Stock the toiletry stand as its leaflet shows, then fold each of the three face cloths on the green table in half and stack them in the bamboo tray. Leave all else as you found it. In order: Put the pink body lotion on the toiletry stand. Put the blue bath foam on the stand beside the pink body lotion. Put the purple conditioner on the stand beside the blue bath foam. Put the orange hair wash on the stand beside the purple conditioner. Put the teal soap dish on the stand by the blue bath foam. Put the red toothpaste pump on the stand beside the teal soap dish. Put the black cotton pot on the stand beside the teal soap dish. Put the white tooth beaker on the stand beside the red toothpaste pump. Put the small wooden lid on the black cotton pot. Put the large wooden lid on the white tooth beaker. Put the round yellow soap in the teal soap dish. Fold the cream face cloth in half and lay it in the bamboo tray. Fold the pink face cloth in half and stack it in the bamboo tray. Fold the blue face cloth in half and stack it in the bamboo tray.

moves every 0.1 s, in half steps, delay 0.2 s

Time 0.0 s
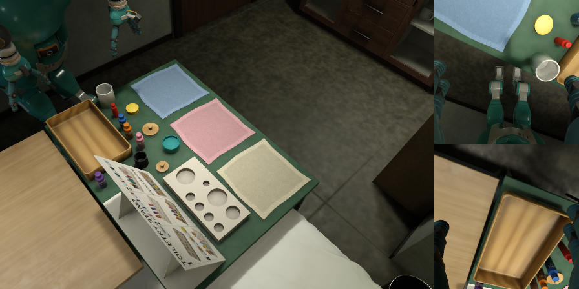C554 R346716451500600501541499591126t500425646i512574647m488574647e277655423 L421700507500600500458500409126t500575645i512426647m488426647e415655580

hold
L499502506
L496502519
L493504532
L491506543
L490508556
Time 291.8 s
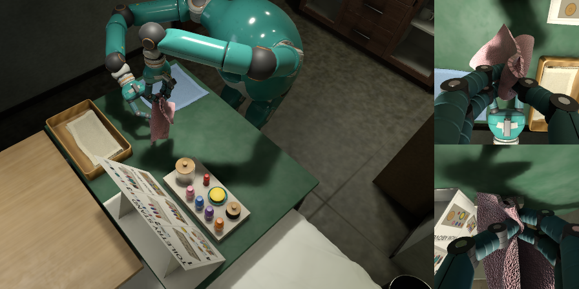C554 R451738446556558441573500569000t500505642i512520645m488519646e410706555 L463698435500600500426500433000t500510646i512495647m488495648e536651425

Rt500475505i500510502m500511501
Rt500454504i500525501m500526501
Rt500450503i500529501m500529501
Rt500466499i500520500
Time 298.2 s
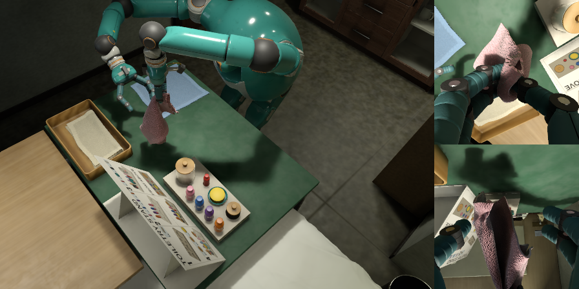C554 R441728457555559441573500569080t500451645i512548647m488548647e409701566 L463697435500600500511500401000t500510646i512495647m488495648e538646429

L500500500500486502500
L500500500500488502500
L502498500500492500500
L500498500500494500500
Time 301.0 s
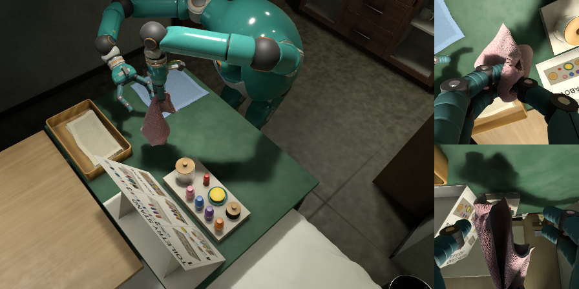C554 R441728457555559441573500569080t500451645i512548647m488548647e409701566 L463697435500600500524500403000t500510646i512495647m488495648e538645429

hold
hold
hold
hold
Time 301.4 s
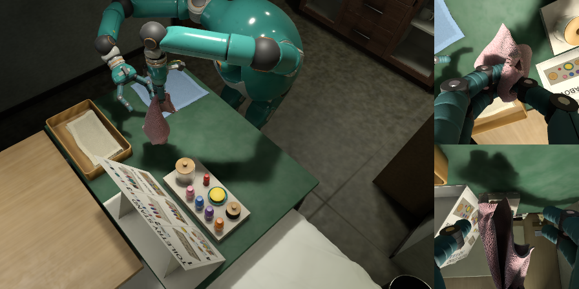C554 R441728457555559441573500569080t500451645i512548647m488548647e409701566 L463697435500600500524500403000t500510646i512495647m488495648e538645429

hold
hold
hold
hold
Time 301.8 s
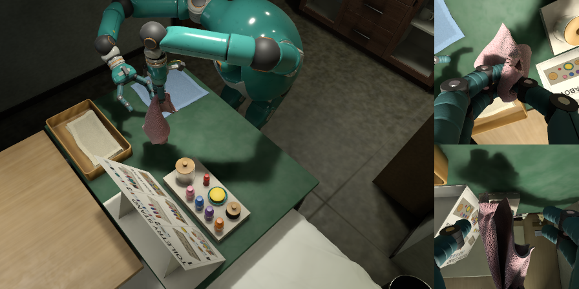C554 R441728457555559441573500569080t500451645i512548647m488548647e409701566 L463697435500600500524500403000t500510646i512495647m488495648e538645429

hold
hold
hold
hold
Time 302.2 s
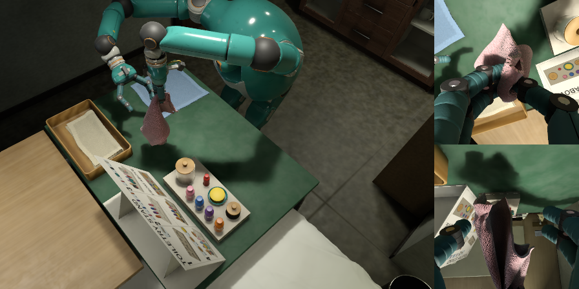C554 R441728457555559441573500569080t500451645i512548647m488548647e409701566 L463697435500600500524500403000t500510646i512495647m488495648e538645429

R502500500498500498500t500505500i500497500m500496500 L500498500500498500500
Rt500512500i500489500m500488500 L500498500500494500500
R502500500498500498500i500489500m500488500 L500496500500492500500
R503500497497500497500t500509500i500488500m500488500 L500494500500492500500
R505500497497500497500t500502500i500498500m500498500 L500494500500488500500
R507500494497500497500t500510499i500493499m500493499 L500494500500486500500
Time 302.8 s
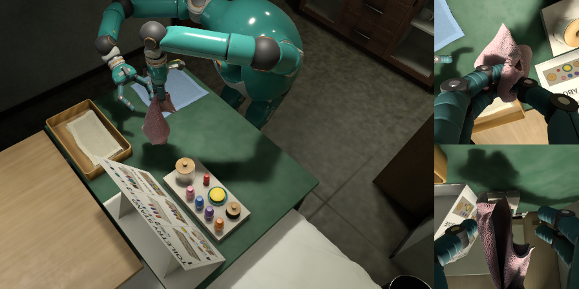C554 R442728457556557440573500569060t500461646i512538647m488538647e409702566 L463697435500600500528500404000t500510646i512495647m488495648e538645429

R507500494495500495500t500501500i500498500m500499500 L500494500500484500500
R507500494495500495500t500509498i500491498m500492499 L500492500500484500500
R509500494495500495500t500499500i500499500m500499500 L500490500500482500500
R511500493492500494500 L500490500500478500500
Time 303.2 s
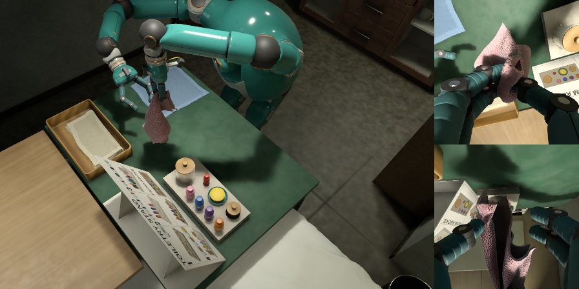C554 R443728455558554439573500569049t500467645i512533647m488533646e409704566 L463695435500600500538500408000t500510646i512495647m488495648e538644430

R513500493492500494500m500502501 L500490500500476500500
R513500493492500494500 L500488500500476500500e498502498
R512500491492500492500 L500486500500474500500e498504498
R512500491491500490500 L500488500500472500500
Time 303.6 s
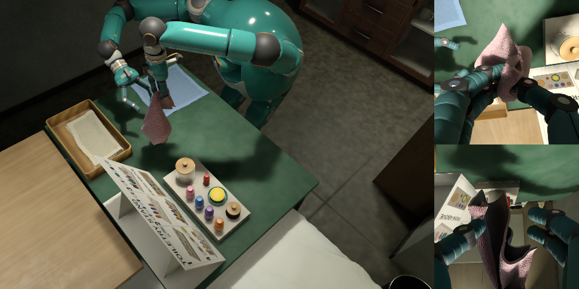C554 R445728454560548436573500569047t500467645i512532646m488532646e409707566 L463693435500600500553500415000t500510646i512495646m488495648e538643431

R514500491490500490500 L500486502500470500500
R516500490490500492500 L500484500500470500500
R516500490490500492500e503516497 L500486500500470500500
R514500491490500492500 L500486500500470500500
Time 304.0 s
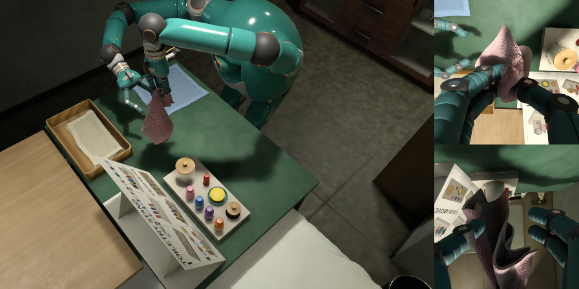C554 R448727452563539433573500569048t500467645i512532646m488532647e410712566 L463690435500600500569500428000t500509646i512495646m488495648e538642432

R512502491492500492500 L500486500500472500500
R512502491492500492500 L500488500500476500500
R510498491492500492500 L500490500500478500500
R511500493492500492500 L500490500500478500500
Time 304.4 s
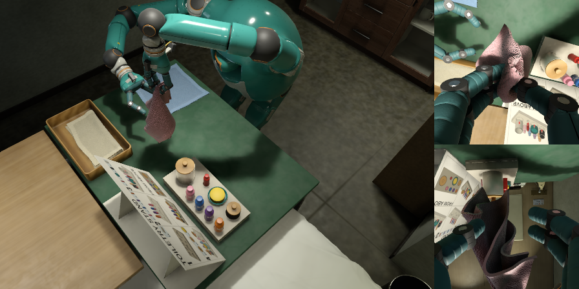C554 R452727450565531431573500569048t500467645i512532646m488532647e411716565 L463687435500600500583500444000t500509646i512495646m488495648e538641434

R510500491492500494500 L500492500500480500500
R509500494495500495500 L500492500500484500500
R509500494495500495500 L500492500500486500500
R509502496495500495500 L500492500500486500500
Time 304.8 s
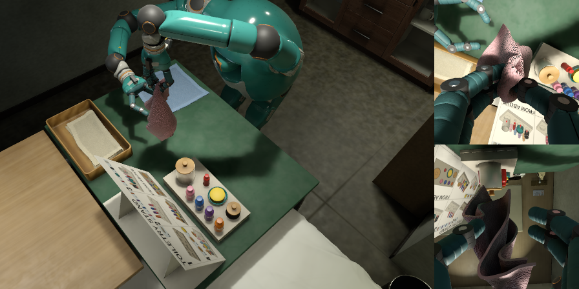C554 R454727448567524429573500569048t500467645i512532646m488532647e412720564 L463685435500600500591500457000t500509646i512495646m488495648e537640435

R507502496495500495500 L500494500500488500500
R505498497 L500496500500490500500
R503498495498500498500 L500498500500492500500
R503500497498500498500 L500498500
